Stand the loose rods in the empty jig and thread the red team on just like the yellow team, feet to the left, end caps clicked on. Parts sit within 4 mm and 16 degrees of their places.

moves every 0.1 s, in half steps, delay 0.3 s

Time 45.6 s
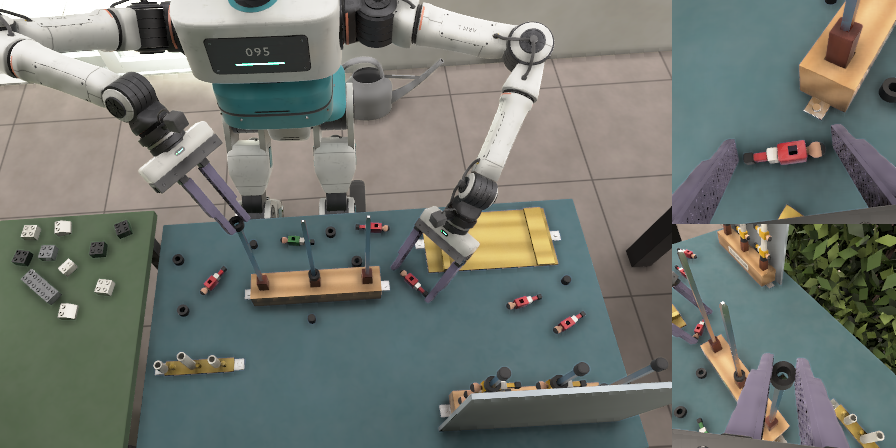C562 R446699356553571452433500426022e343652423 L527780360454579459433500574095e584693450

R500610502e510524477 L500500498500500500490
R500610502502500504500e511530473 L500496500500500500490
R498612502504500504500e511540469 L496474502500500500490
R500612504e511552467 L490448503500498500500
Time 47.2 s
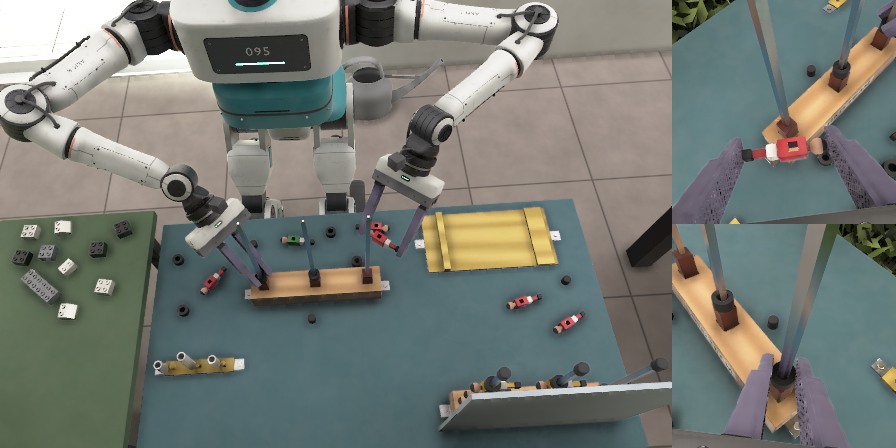C562 R446760356552570452433499426022e345682409 L508745370466579449418501557082e586687456

hold
R500502502502500500515 L482480502500496500500e494484485
R500500502 L462458504500492500500
L446440506502486498500
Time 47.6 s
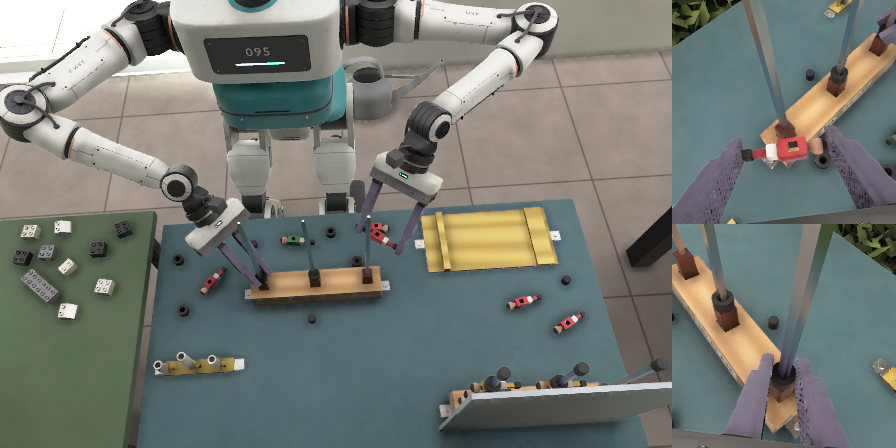C562 R446760356552570452433500426022e345682409 L508744370465579449417500556082e586687456

L438430507502482500500
L434426505500480500500
R496498500 L434426505500478500500
R479492512 L432428501500476500500e439426422
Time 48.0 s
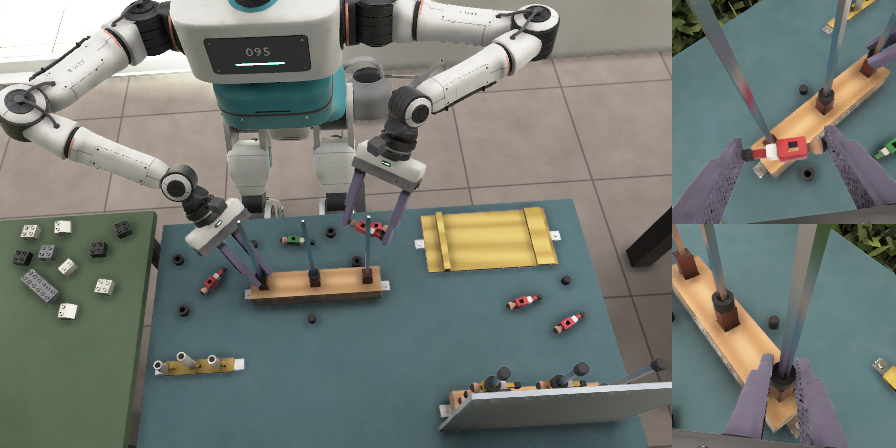C562 R446760357552571453433500426028e345682409 L499734371470579447413500549082e583682449

R458486521 L429430498500476502500e426422428
R435488497 L429432494500474502500e415422435
R422496466500500500493 L426436486498474500500e403424442
R421500440e469490531 L423440478498476500500e396432449
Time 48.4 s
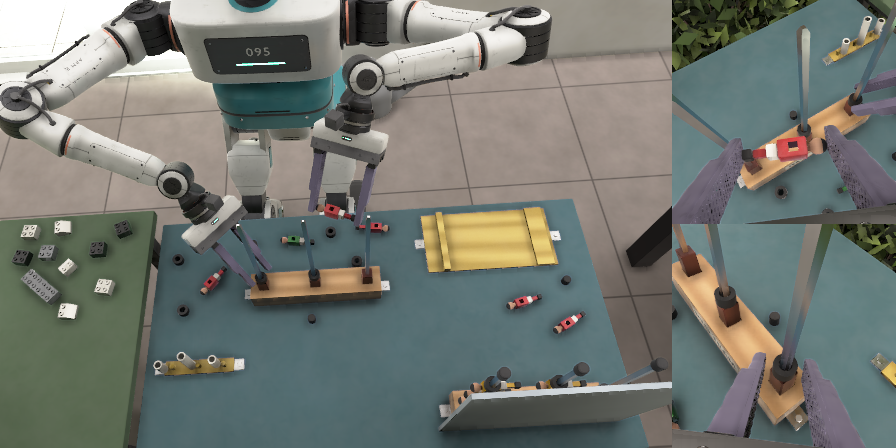C562 R444759358552571453433501426037e343681410 L486720372479579443406500535082e572668432

R426502429e476508521 L423444472500476500500e393442457
R430506425e483518512 L422452466500478500500e392454465
R431506423e489524507 L422458462498480500500e393466473
R431504423 L429462461498484502500e403476480
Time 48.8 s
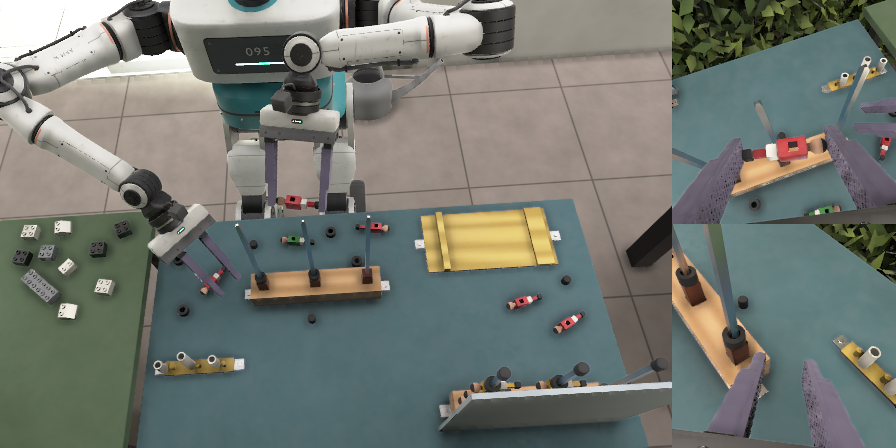C562 R428758352552571452433500426037e335677418 L470705369490579439401500516082e551652419

R434504425 L440470462498486502500
R434506425 L460488464498492500500
R434506427 L477504470498496500500
R440504432 L490504483
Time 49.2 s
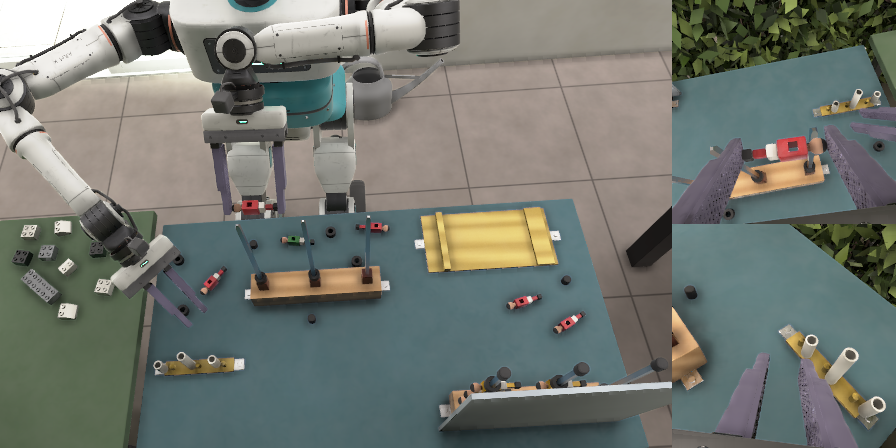C562 R411759333552571453432501426030e332683420 L451695360501579439400500499082e527643413

R449506441
R463514458 L502500500500500500500
R477518474
R489512487 L500500500
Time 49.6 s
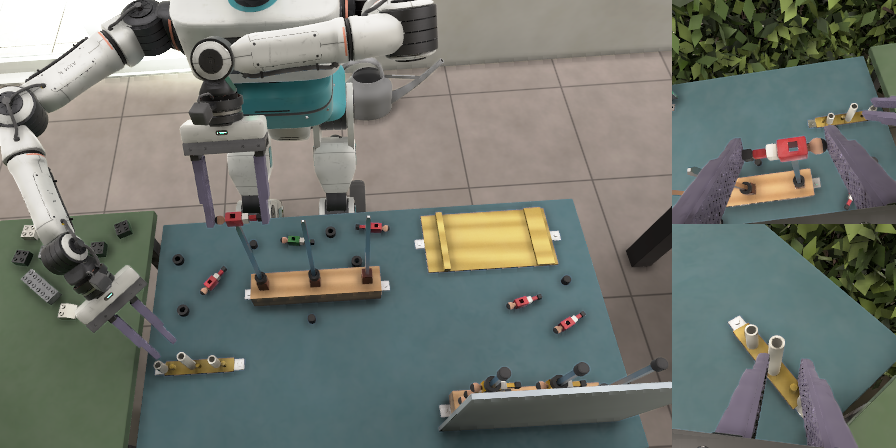C562 R397760318553571453433501426030e334692418 L446694355503579438400500496082e518643411

hold
hold
hold
L502510502
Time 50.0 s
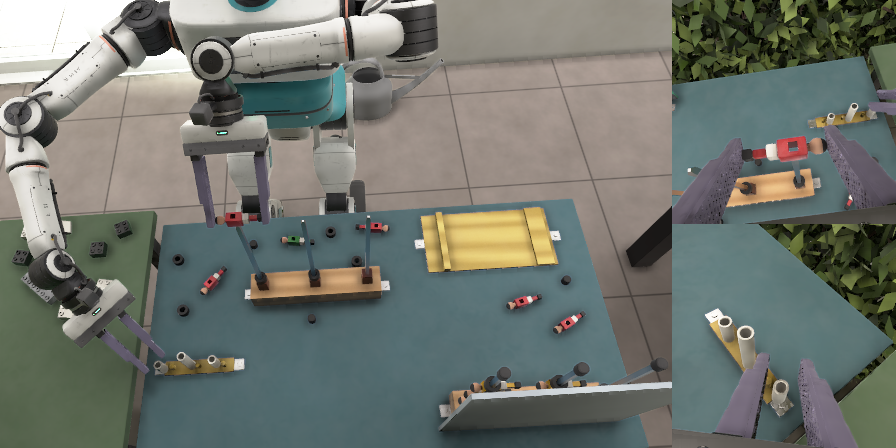C562 R393763313553571453433501426030e337696415 L446695355503579439400500495082e518643411

R498504500 L504520502
R498526498 L502524502
R498546498498500500500 L500526500
R500550498 L500544500
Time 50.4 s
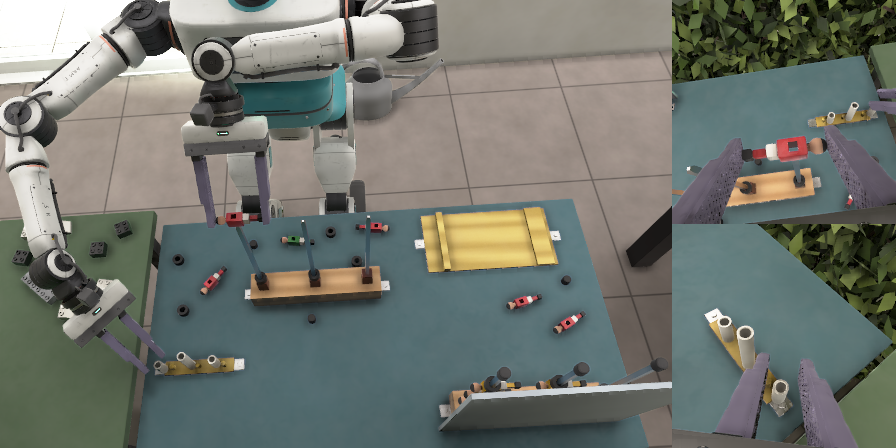C562 R392763313552571453433500426030e337696415 L447696356503579438400500496082e519643411

R500540498500502500470 L500564500
R500524500 L500584500
R500510500 L498598500
L498604500e492536479
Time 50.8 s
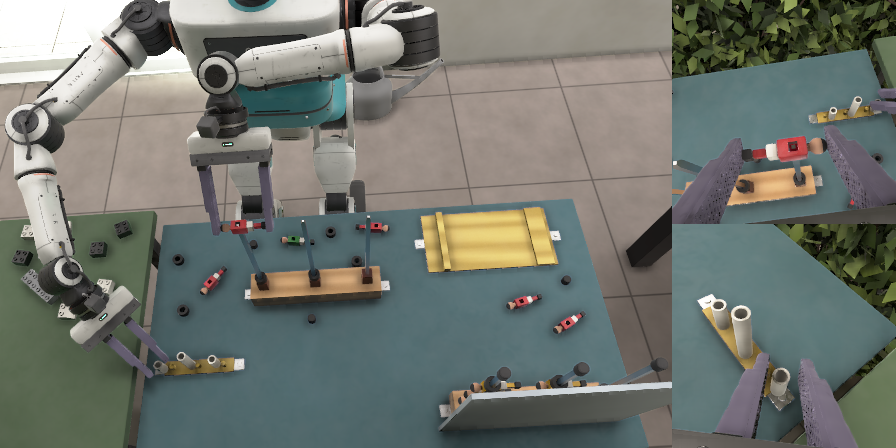C562 R392772313552570452433500426030e338700415 L447704356503579438400500495082e519646409

R500500500 L500604500
L500604502
R500496500 L498604502
R500472502 L498594500
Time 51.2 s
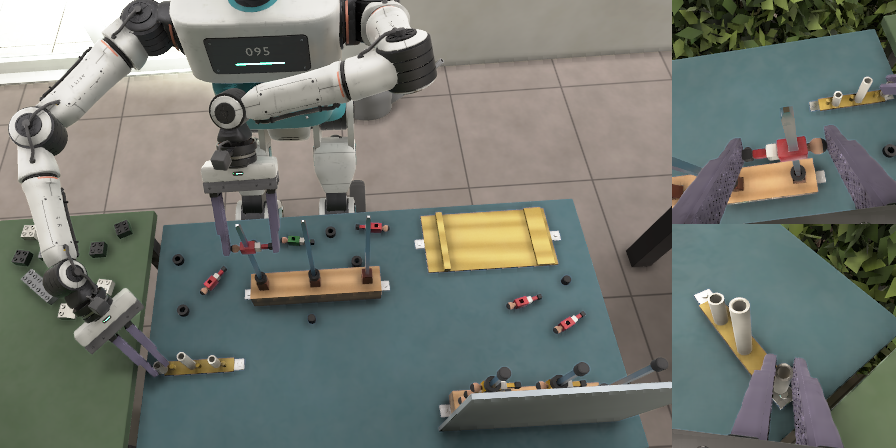C562 R392774313552571452432500427017e339702414 L447723356503579438400500495082e518654405

R505446506 L498582500e484542484
R520424516 L500564500e487530489
R533414529 L500546500500500502510
R542414540 L500524502
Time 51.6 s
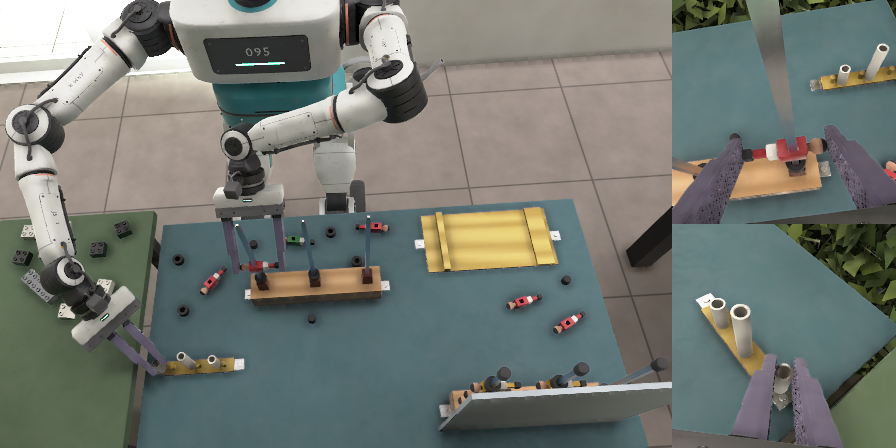C562 R392770313552571452432500427016e338701415 L446748356503579439400500495082e514665399

R549418543500498500500e486440516 L500508500
R551420545e491442513
R553422547e494446515
R553424549e498448514
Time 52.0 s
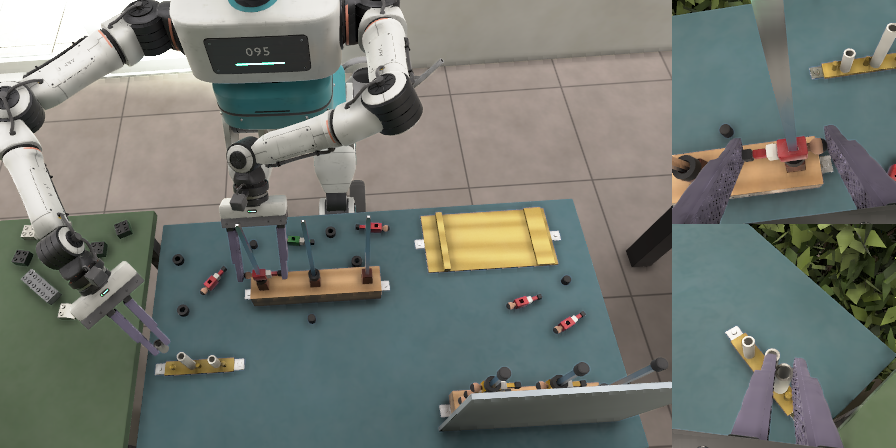C562 R400751320552571451432499427016e334689418 L446756356502579438400500495082e512670398

R553422547 L503498506
R553422547 L505492528
R553424547 L514486551502500500500
R553422547 L548490553506496499500
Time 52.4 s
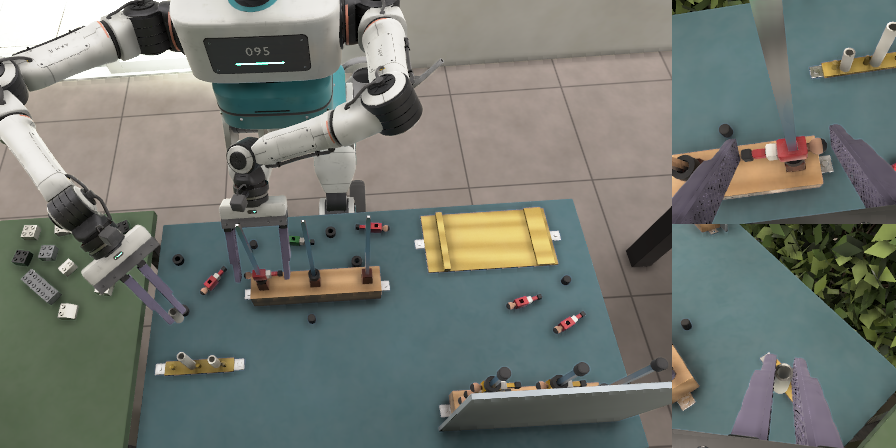C562 R412734330552570451432499426016e332676422 L446757356502579439400500496092e512670398

R555422546 L585498541510494501503e574480516
R555424546 L605504527512494501500e595484524
R553422547 L611508518512494501500e600494532
R553422545 L610510512512492501500e603500539
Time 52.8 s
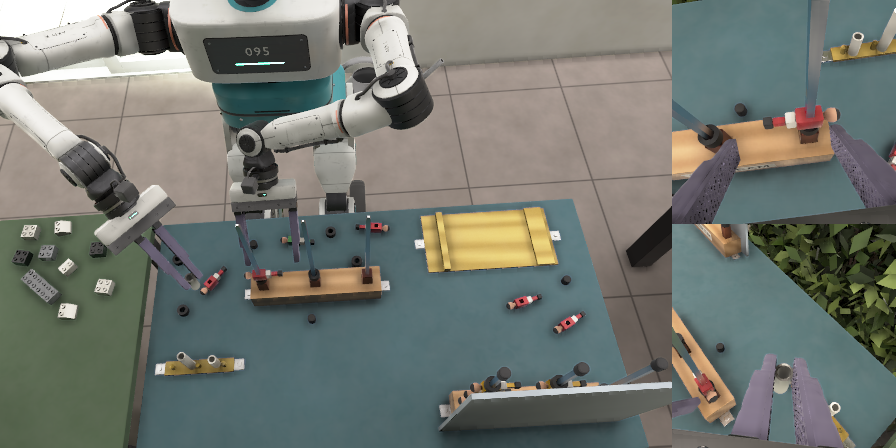C562 R423716340552571452432499426016e333666424 L454754365503581441400500494092e517668399

R553424545 L610510510510492501500e600502548
R549432541 L604510511510492499500e592504550
R544442536 L596508510508492499500e580508552
R538466520 L579506508506492499500e563506547
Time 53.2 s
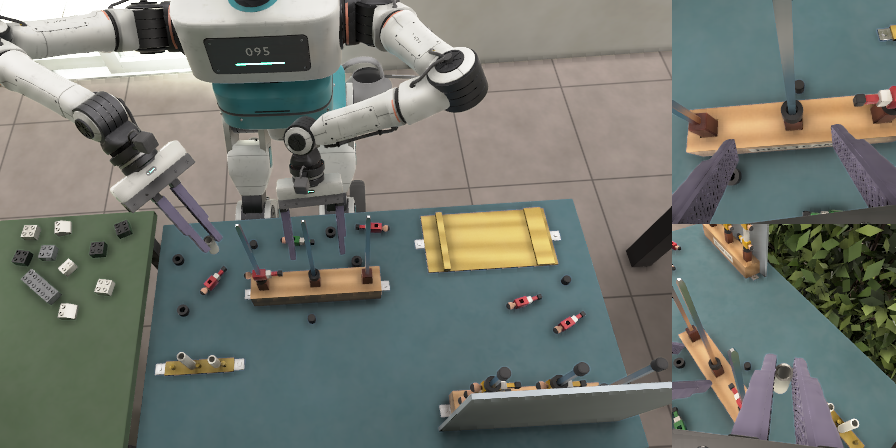C562 R436699350552571452432499426016e338656425 L478756369505585448401499489095e540666405

R533486505 L559506506506494499500e546506537
R516498498 L530504503e524504520
R504500500 Le504500504
hold
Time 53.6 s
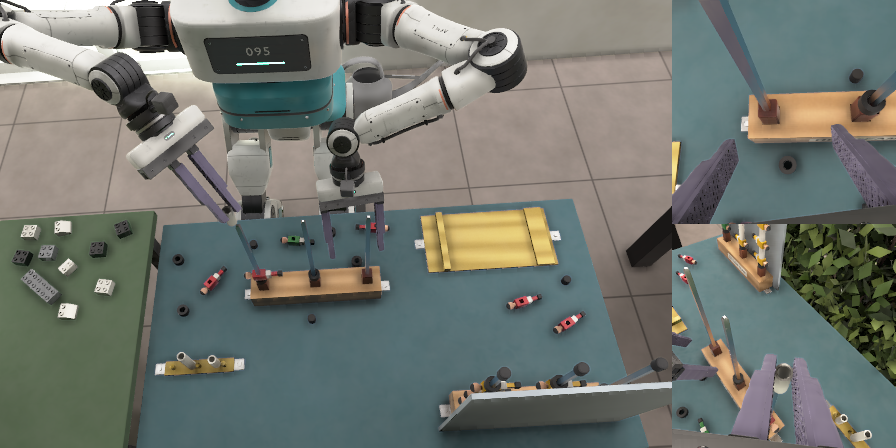C562 R445689356552571452432499426016e344648425 L498758371507588453401499484095e558667417

hold
R498510498 L530502501498498500500
R496518498502500500500 L563504503496496500500e560534552
R498522500 L587508505496496500500e577558576
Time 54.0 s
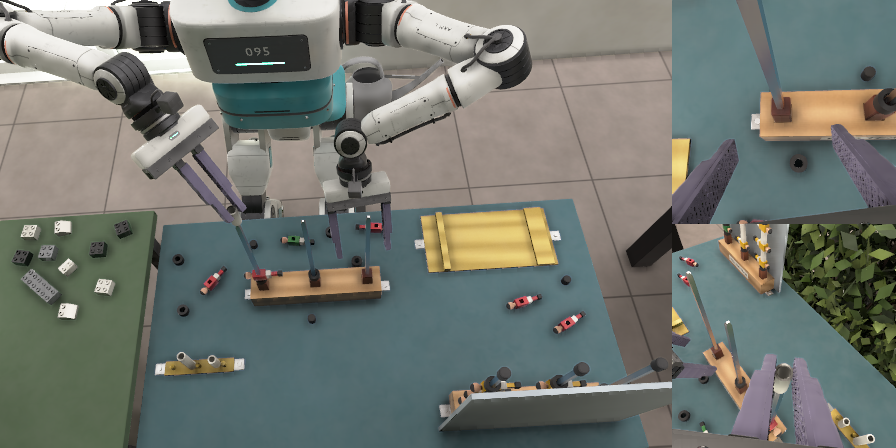C562 R446689356552571452432500426016e345647425 L500758371508589454401500483095e561668419

R498524500 L601510501494494499500e574558591
R498540500 L608508492492492497500e563552596
R500558500e497510494 L609508484492490497500e546546590
R500576500e499512490 L608510474492490497500
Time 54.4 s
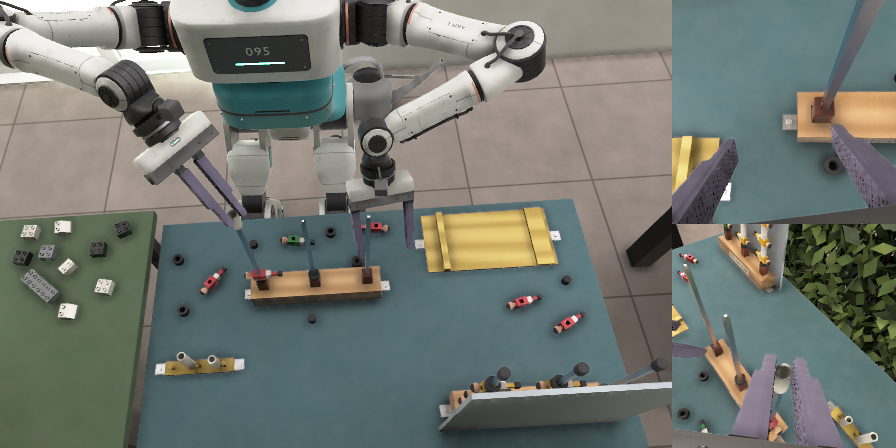C562 R446693356552571453432500426016e345648424 L515759371509587452402499480095e572675429

R500590500e499518486 L607510468492490497500
R500596500e502522482 L605508463492490497500
R500596502e504526477 L602506459492490497500
R500596502e505530475 L602508457489490495500
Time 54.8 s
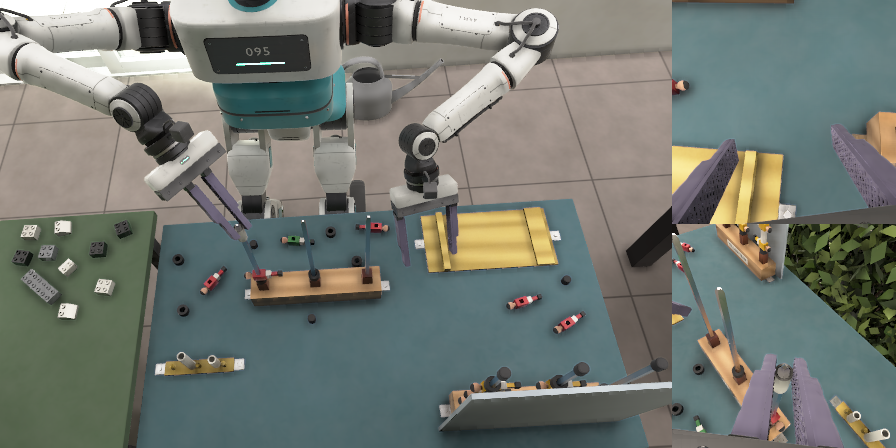C562 R446707356552571452432500426016e344651423 L539762367514584448404500474095e583684449

R500594500e505538473 L602508455489488495500
R500586502e503542474 L600508455491488495500
R500572500e502542478 L600508455491490495500e500508498
R500554500e500534484 L600508457492490497500
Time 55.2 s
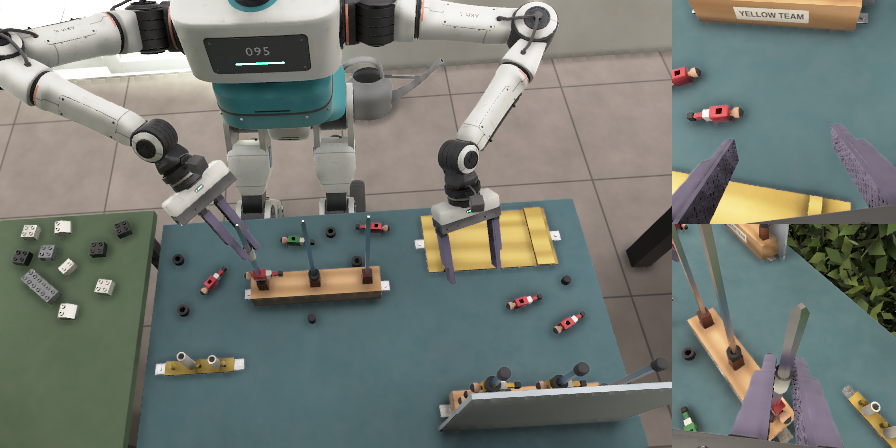C562 R446728356552571453432500426016e345657418 L562763358520580443406500466095e586687457

R500540500498500500513e501528488 L602508457492490497500
R500522500e499514494 L600506455491492495500
R500510500e500504498 L598508457493492495500
R500502500 L590506460494494497500
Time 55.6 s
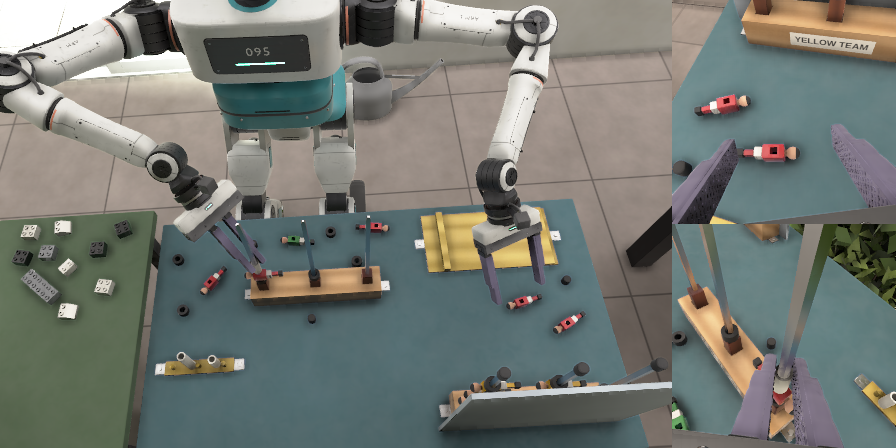C562 R446743356552571452432500426016e346666413 L584765347527576441409500459095e586689456

L579508463494494499500
R500500500502500500500 L556514474496496498500
L533518484498498498500
L515514492
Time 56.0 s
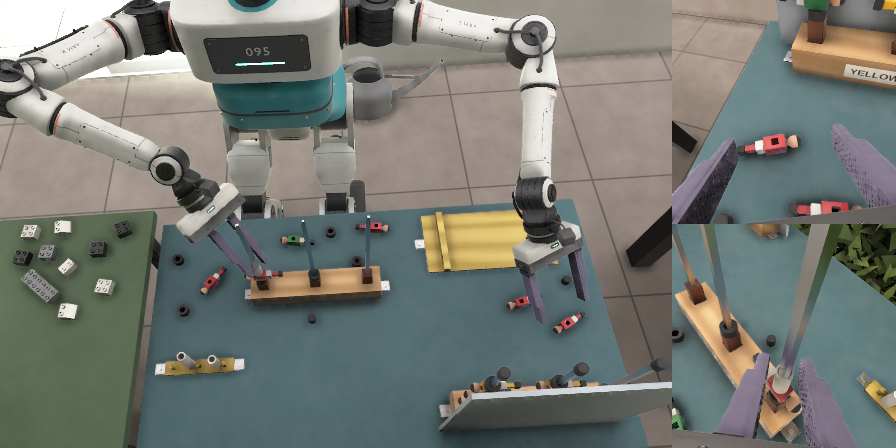C562 R446745356552570452432500426029e346668412 L605767338532572438411500454095e584689450

hold
hold
hold
hold
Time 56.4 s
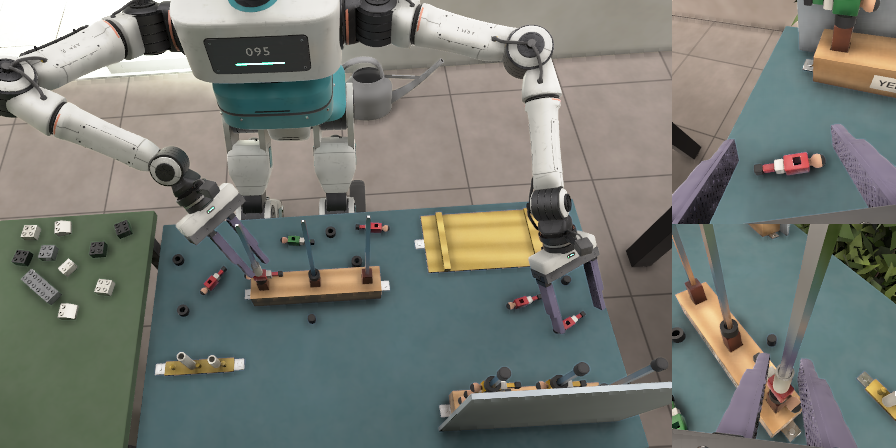C562 R446745356552571453433500426029e346667412 L612770335533571438412500453095e582690445

R480492516 L498524500500498500500
R455482529 L498548500500496500500
R432472519500504500500 L498550500
R417468497500508500500e436502561 L500540500500498500460
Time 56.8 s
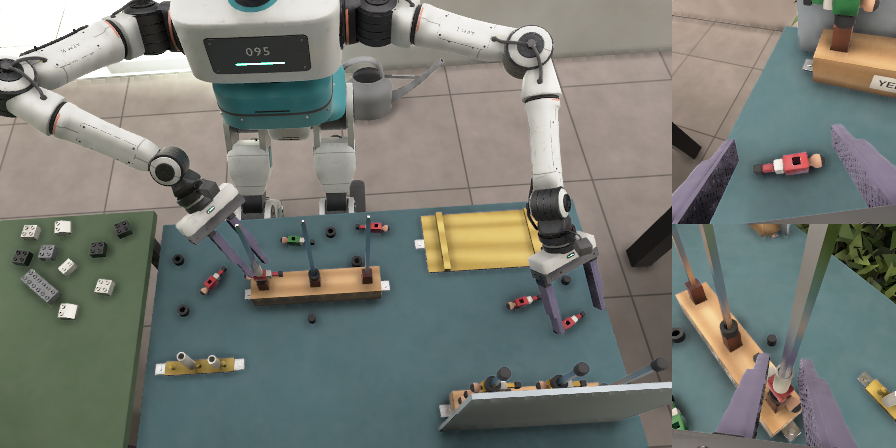C562 R445745357552571453433500426029e346667412 L612770335533571438412500453095e582690444

R416478469500510502500e447514550 L500524500500500500460
R426494444500510502500e467528528 L498508498500500500460
R440514424500512500500 L500502500500500500460
R451532415500514500500 L500502500500500500490
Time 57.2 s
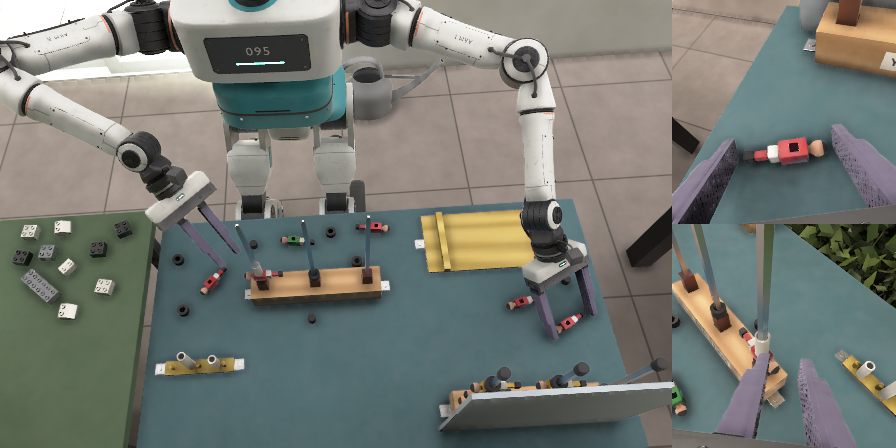C562 R430739359550571450429500429029e334667423 L612780335534571439413500451093e580693440

R460544412500514500500 L500502500500500500490
R467548413500514500500 L500498500500500500490
R471550413500512500500e532520460 L494474503
R473550414498512502500e538520458 L484444504500502500500
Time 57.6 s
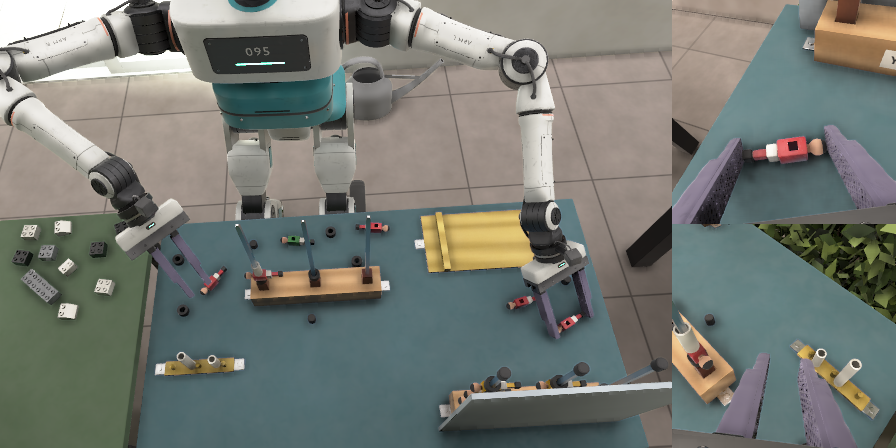C562 R417743342545571446423500436029e330672425 L611781335534571438413500451082e580694440

R476546424498510502500e536522462 L463424510500504500500
R479542434498508500500e531526469 L443418516500504500500
R485536453498506500500 L432418519500506500500
R493530473500504500500 L426422520500508500500
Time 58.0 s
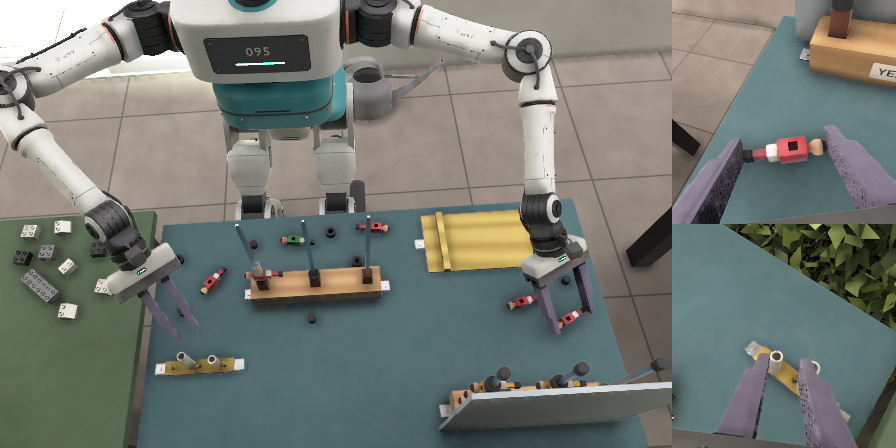C562 R410754324540571442418500443029e337677416 L609773336534571438412500452082e582692443

R497518488 L424422520500508500500
L424422522500508502500
L424424522500508502500
L424424520502510500500
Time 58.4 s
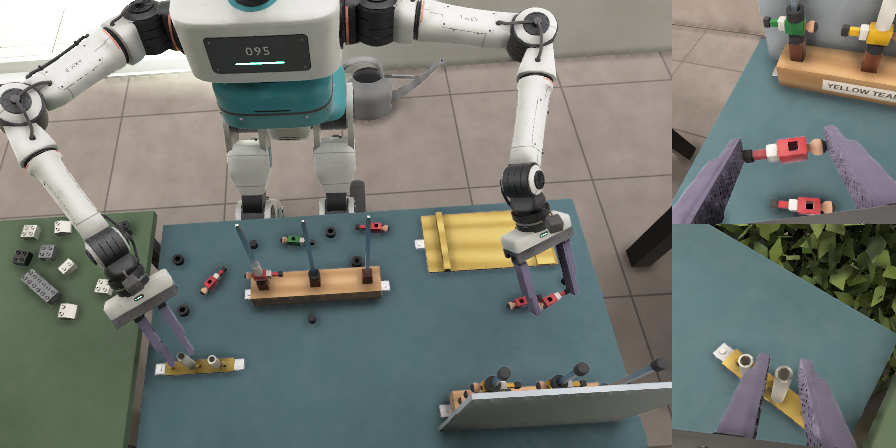C562 R407761315538571441416500446029e342682411 L596757339532570436410500456082e585688454

L424424520502510500500
L424422520500508500500
L424422522500510500500
L422424520502510502500
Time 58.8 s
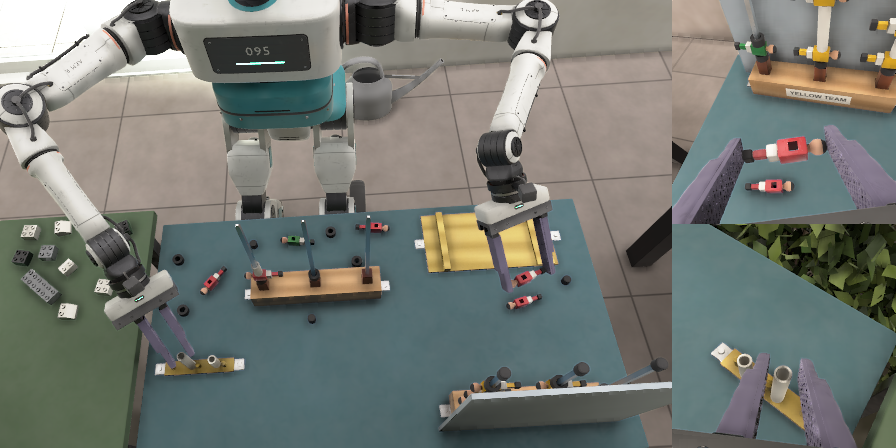C562 R407762315538571441416500446029e342683411 L579739344527570435408500462082e586687459

L424424520502510502500e494472483
L424422520500510500500e492466479
L424422520500510500500e491466477
L424426520500510500500e487462471
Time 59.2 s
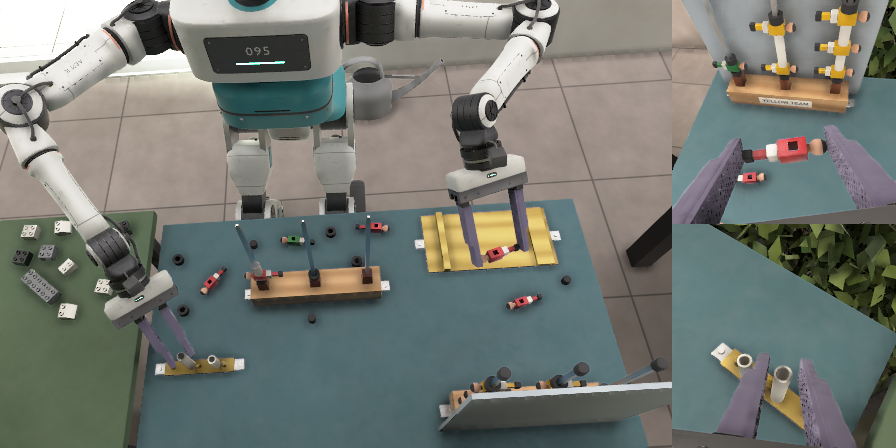C562 R407762315538571441416500446029e342683411 L560720350522571433405500469082e586685458

L420426519500510500500
L418430519500510500500
L411440518502510500500
L405448514500510500500
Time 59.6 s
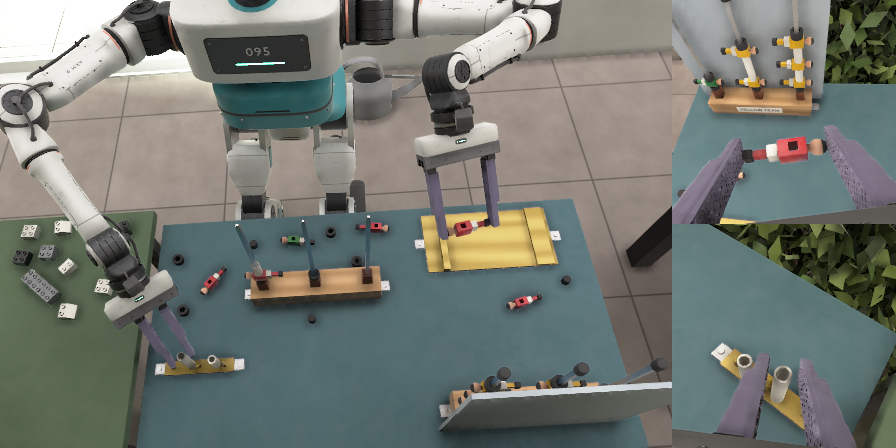C562 R407762315538571441416500446029e342683411 L543703355517570431403500476082e584677453

L396462509500510502500e461442454
L392474506500510502500e452442451
L392488502500508500500e446448447
L391500498500508500500e440456444
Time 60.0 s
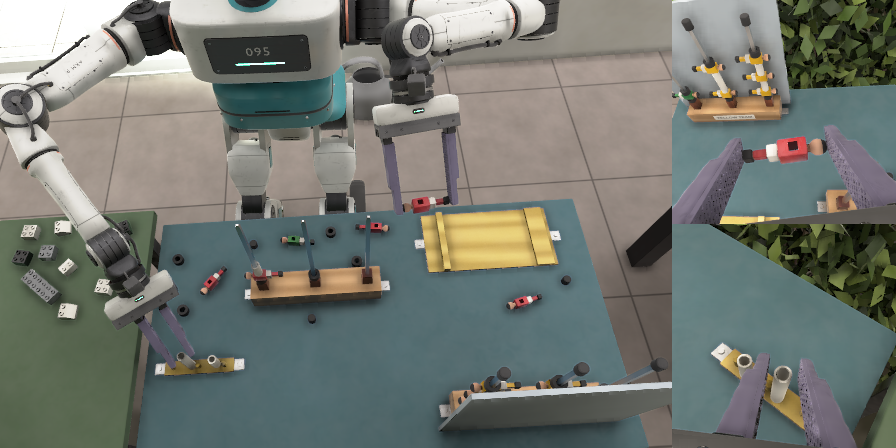C562 R407762315538571441416500446029e342683411 L523690359512570430401500484082e578666444

L391510496500508502500e436462445
L391516496500508502500e432466447
L401516495500508500500
L415516491500506500500
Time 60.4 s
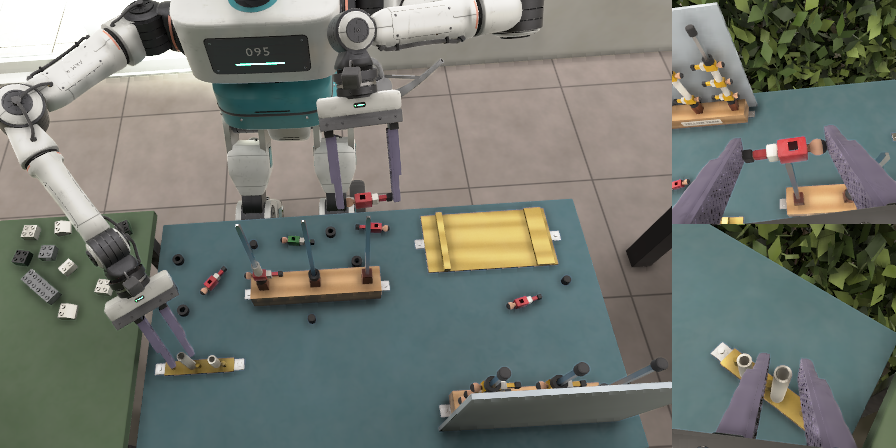C562 R407762315538571441416500446029e342683411 L502688360508571430401501489082e565654432

L440518486
L466520484498504502500
L487514489
hold
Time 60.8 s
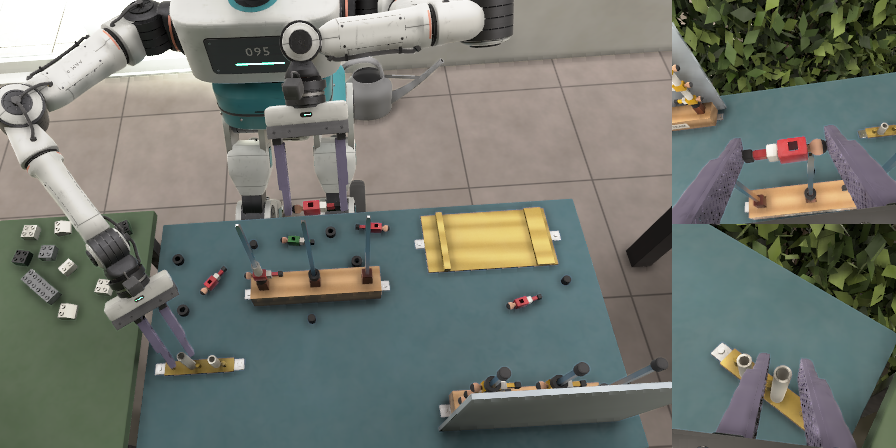C562 R407762315538571441416500446029e342683411 L480691358505571430400501493082e550647422

L500500500
hold
R500504500
R500524498 L502508502
R500546498498500500500 L504518504502500498500
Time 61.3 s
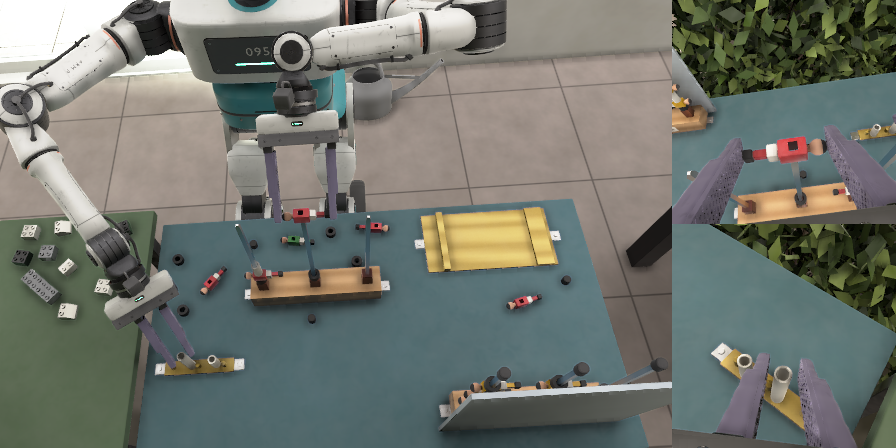C562 R407762315538571441416500446029e342683411 L475694356503570429400500495082e547648419

R502550498 L504522502
R502540500500500498470 L500526502
R500524500 L500544502
L500564500e499518486
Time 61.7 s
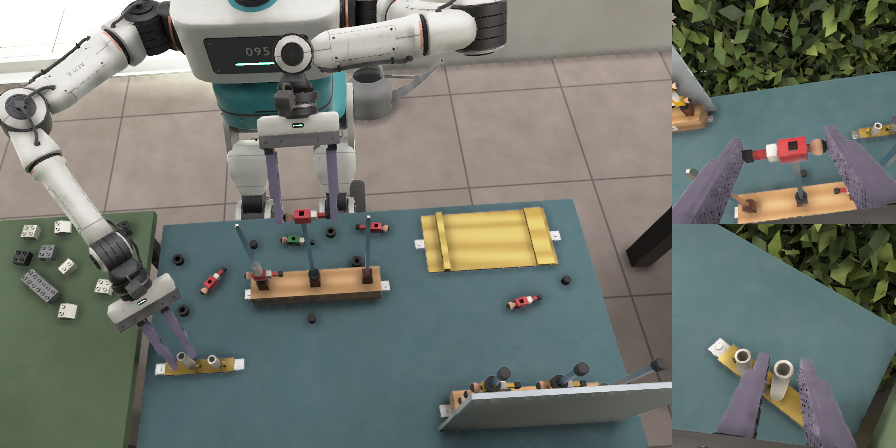C562 R407767314538571440416500446029e343686410 L476696357504571429400500495082e547649418

L500584500e498524482
L498598500e495536474
R500502500 L500604500e493544471
R500498500 L500604500e491546471
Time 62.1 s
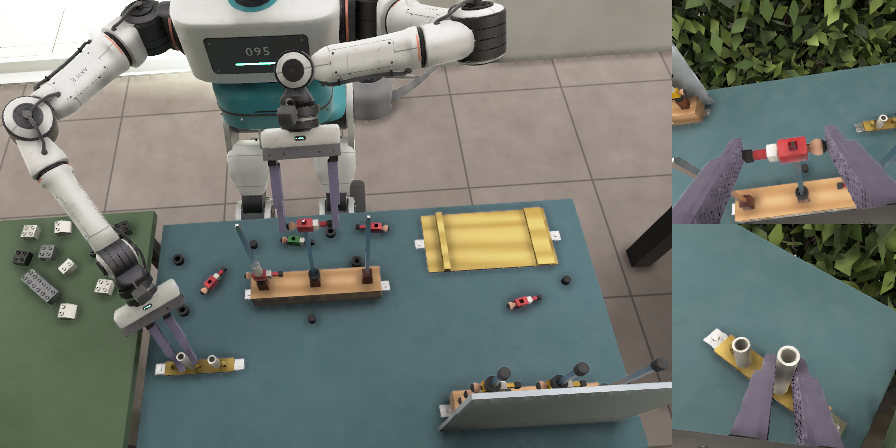C562 R407773314539570440416500446017e344689409 L476706357504571430400501495082e547652416

R500474502 L500604500e487550471
R504444504 L498602500e487554471
R517420510 L498594502e485552473
R530410519 L500584502e488544479
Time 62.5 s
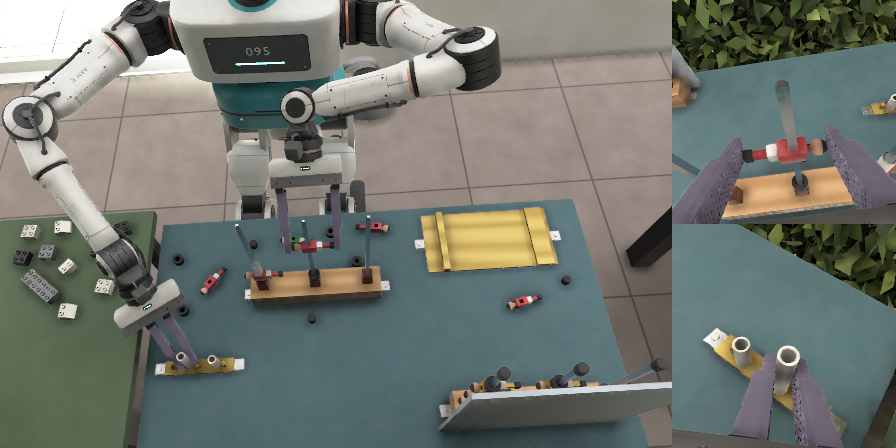C562 R407773314538570440416500446016e344689409 L476725357504571430400501495082e545661410

R537408526 L502564502
R544410532 L500544500500498500510
R548410533 L500524500
R548412533 L500510500
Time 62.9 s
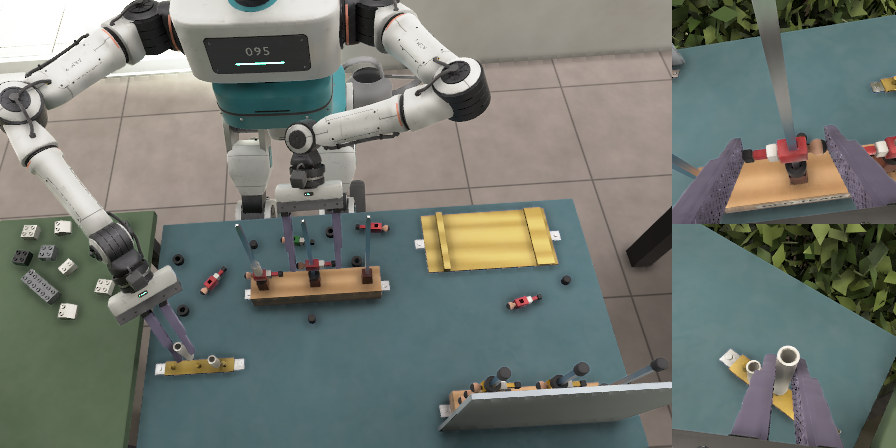C562 R410757317538570440416500446016e342680412 L475749357504571430400501495082e542672404

R548412533
R548414533
R550414533e521450506
R552414535 L500498504
